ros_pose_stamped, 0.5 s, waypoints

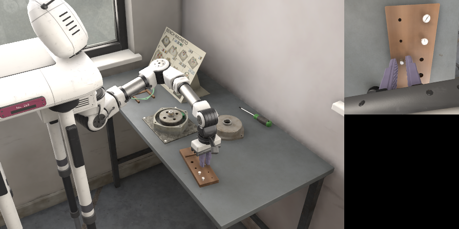R 581 -311 33, 0 0 -100, -100 2 0, 17. Base. Camera -118 -1211 1065, 42 70 -57, 85 -52 0
pose: {position: {x: 0.5812, y: -0.3114, z: 0.0333}, orientation: {x: 0.701, y: -0.714, z: 0.000, w: 0.002}}
gripper: {position: 0.0170}
base: {forward: 0.0000, left: 0.0000, turn_left: 0.000}

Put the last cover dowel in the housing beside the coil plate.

pose: {position: {x: 0.5812, y: -0.3117, z: 0.0320}, orientation: {x: 0.701, y: -0.713, z: -0.001, w: -0.002}}
gripper: {position: 0.0000}
base: {forward: 0.0003, left: 0.0001, turn_left: 0.000}
